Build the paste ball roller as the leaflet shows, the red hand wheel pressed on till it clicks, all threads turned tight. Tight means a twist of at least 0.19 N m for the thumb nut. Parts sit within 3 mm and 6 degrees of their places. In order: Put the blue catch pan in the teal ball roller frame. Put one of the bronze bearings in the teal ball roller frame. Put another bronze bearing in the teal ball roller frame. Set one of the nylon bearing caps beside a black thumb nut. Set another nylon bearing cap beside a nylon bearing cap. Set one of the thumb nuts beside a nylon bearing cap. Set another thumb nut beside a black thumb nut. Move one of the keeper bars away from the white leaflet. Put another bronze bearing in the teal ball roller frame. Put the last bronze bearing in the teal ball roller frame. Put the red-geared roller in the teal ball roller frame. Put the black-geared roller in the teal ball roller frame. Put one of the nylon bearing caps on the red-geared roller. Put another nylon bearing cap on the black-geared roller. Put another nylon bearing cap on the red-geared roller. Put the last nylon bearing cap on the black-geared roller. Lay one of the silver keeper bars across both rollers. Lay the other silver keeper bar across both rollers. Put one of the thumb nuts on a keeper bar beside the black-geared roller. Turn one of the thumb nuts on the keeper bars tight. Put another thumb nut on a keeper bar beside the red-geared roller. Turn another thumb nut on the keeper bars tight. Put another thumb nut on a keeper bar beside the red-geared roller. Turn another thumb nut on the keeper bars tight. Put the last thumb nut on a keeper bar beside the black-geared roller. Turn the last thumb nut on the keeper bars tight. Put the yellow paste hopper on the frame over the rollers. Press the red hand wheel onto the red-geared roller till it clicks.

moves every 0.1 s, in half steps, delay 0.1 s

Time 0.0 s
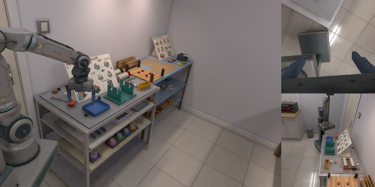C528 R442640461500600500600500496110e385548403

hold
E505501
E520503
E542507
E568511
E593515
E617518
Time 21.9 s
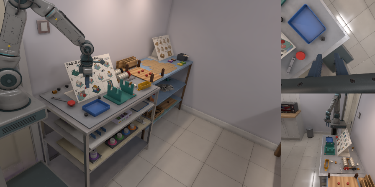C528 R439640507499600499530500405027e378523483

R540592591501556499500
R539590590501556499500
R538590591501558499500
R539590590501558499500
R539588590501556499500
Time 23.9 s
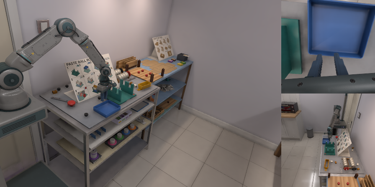C528 R457684546500600500463500407027e406559522

R498496470500412500500
R498494470500410500500
R499496472500410500500
R498496470500410500500
R498496470500410500500
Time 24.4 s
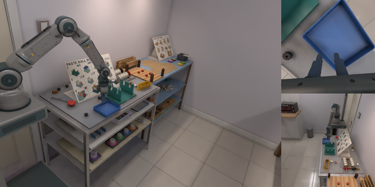C528 R457683539500600500540500408027e411555511

R498494470500412500500
R498496470500412500500
R498496470500410500500
R498496470500410500500
R498494470500410500500
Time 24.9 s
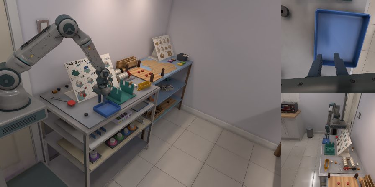C528 R456682531500600500594500465027e416552500

R498496470500410500500
R498496470500412500500
R498496470500412500500
R499496472500412500500
R498498473500418500500
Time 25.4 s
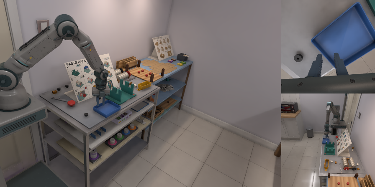C528 R456681524500600500590500543027e420551487

R498510479501438501500
R500518486501458501500
R500516494500480500500
hold
hold
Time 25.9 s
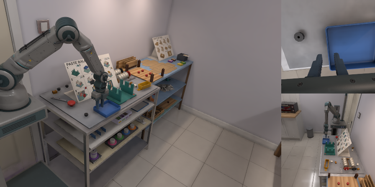C528 R455683519499600500559500581027e423553480

R500500500500500500500
hold
R500502500
R499516499
R497532500
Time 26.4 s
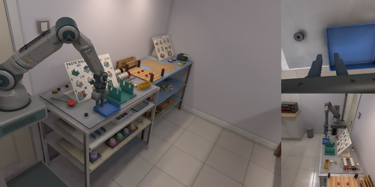C528 R455683519500600500559500581027e423553480

R499546501
R499548501
R499540501
R499526501
R499512501
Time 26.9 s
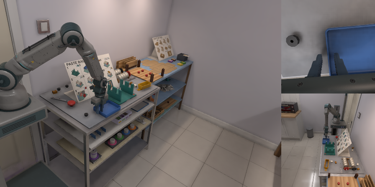C528 R455694519499600500559500581027e428559484

R500504500
hold
R500500500500500500494
R500500500
R500500500500500500494
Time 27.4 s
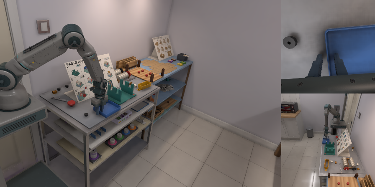C528 R455695520500600500559500581021e428560485

hold
R500500500500500500495
hold
R500500500500500500497
hold
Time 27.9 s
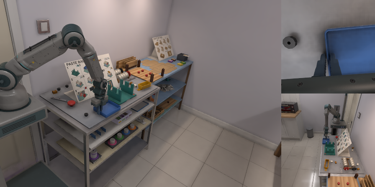C528 R455695520500600500559500581009e428560485

R500496500500500500497
R500482500
R500466500
R500458500501500499504
R500458500
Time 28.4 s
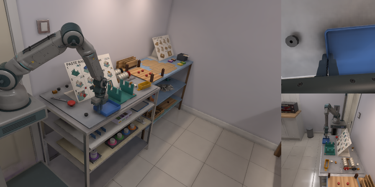C528 R455692520500600500559500581002e427558484

R500474500500500500500
R500490500
hold
hold
hold
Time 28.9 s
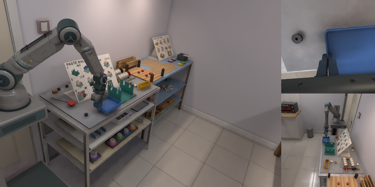C528 R455687520500600500559500581002e425555482

hold
R500474500500510500500
R500442500500522500500
R500404506500538500500
R503382514500550500500
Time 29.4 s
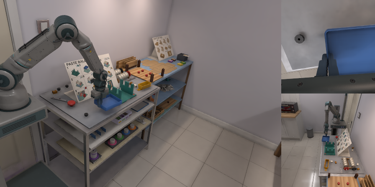C528 R455679520500600500567500574002e422551481

R515384545501562501500
R526406577501568501500
R538444608499568501500
R544474625500562500500
R544492630500560500500
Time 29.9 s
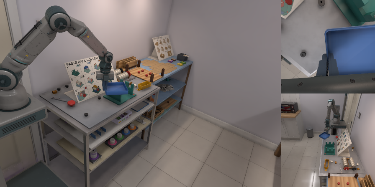C528 R461656537499600500596501527002e412542486

R546496629500558500500
R547498630500558500500
R547498630501556499500
R544496622501552499500
R541494614501550499500
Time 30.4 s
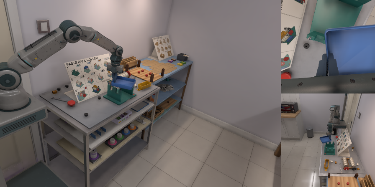C528 R474655574498600500596501471002e418566514

R535504591501546499500
R526520566500540497500
R515524536501530499500
R506520514500518500500
R503512503
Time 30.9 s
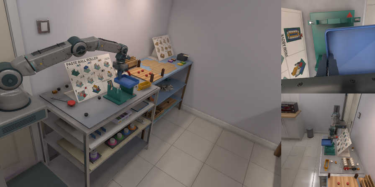C528 R479659589499600500583501444002e419585526

R500510500
hold
hold
R501498499
hold
hold
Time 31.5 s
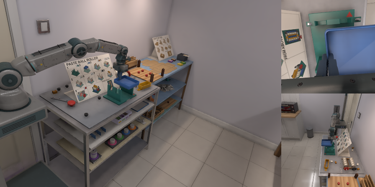C528 R479660589499600500582501443002e420587527

R496510504
R489528512500500497500
R479544519
R474554522499500499500
R469564523499500499500
R464576526
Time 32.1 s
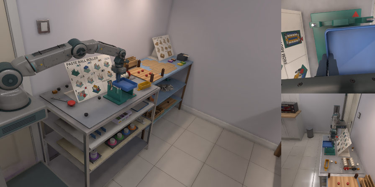C528 R475670593500600500582500443002e418591530

R467572523
R475562518
R488550510
R494544503
R499532501
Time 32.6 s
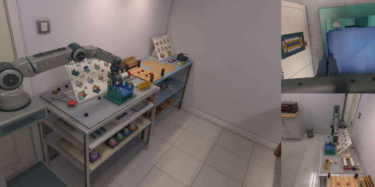C528 R469685597500600499582500443002e416597534

R500518500
R500508500
hold
R500500500
hold
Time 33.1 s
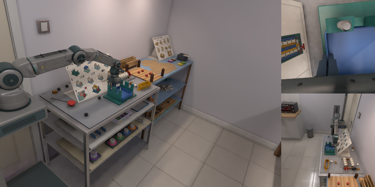C528 R469691597500600500582500443002e416601534

hold
R500500500
R500504500
R500506500
R500510500
R500510500
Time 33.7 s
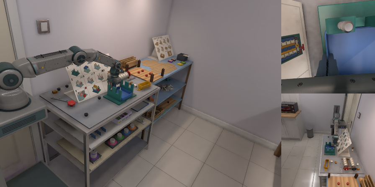C528 R469692598500600500582500443002e416602534

R499510499
R500500500
hold
hold
hold
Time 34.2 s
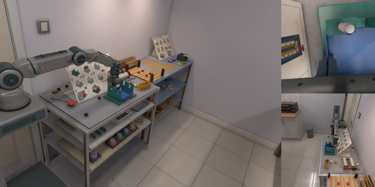C528 R469692598500600500582500443002e416602534

hold
hold
R499500499500500500516
hold
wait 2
R500492500
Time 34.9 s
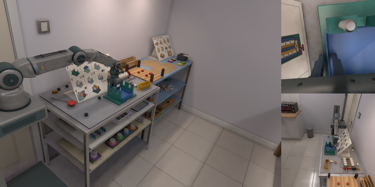C528 R469692598500600500582500443018e416601534

R500470500
R491442497500496500500
R466418487500484500500
R440404476501470499500
R424396469501462499500
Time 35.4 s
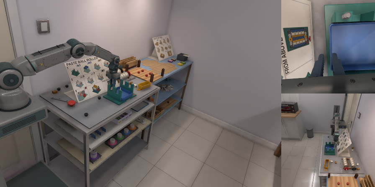C528 R464679596501600500586499449018e415590533

R421394469501460499500
R421394469500458497500
R421394469500458497500
R420394468501458499500
R420394468501458499500
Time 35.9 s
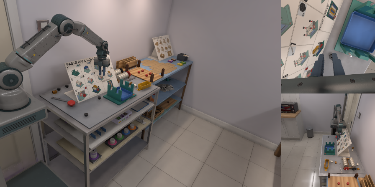C528 R444652588503600502599497483018e403556521

R421394469500458497500
R419398467500458497500
R417406457503456500500
R414420443506454503517
R412444424511452505500
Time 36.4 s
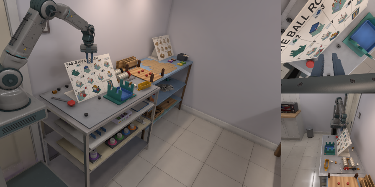C528 R423626578504600506598495521018e388534504

R410472412517450505500
R414500402521448507500
R414520405521444504500
R412544422518438495500
R405564443515430487500
